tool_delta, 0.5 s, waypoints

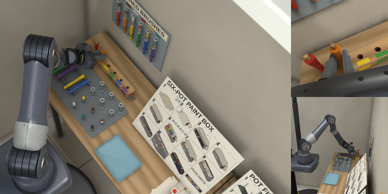R -31 1431 917, 75 49 44, 50 0 -87, 15. Base. Camera 1509, 10 89 45, 99 -11 0

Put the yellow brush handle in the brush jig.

R500500492500500500507
